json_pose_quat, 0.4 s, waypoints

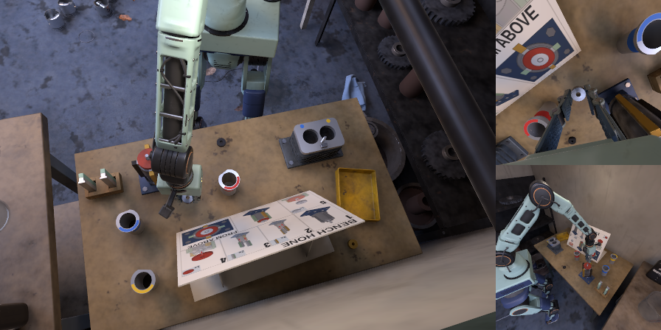R 535 -47 884, 1 0 -100, 4 -100 0, 31. Base. Camera 755 72 1765, -35 4 -94, -7 100 7
{"arm": {"position": [0.535, -0.047, 0.884], "rotation": [0.001, -1.000, -0.019, -0.004], "gripper": 0.031}, "base": [0.000, 0.000, 0.000]}

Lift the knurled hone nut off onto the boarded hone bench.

{"arm": {"position": [0.533, -0.047, 0.834], "rotation": [0.002, -0.999, 0.034, -0.003], "gripper": 0.026}}
